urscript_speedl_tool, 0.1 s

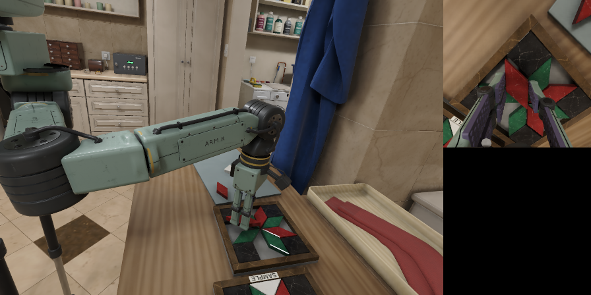R 93 369 439, 0 100 0, 51 0 86, 33. Base. Camera 422, 4 40 91, 99 -10 0

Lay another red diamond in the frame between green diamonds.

speedl(in_tool([-0.002, -0.003, 0.023, 0.00, 0.00, 0.00]), a=5)
rq_move(201)
set_base([0.000, 0.000, 0.00])
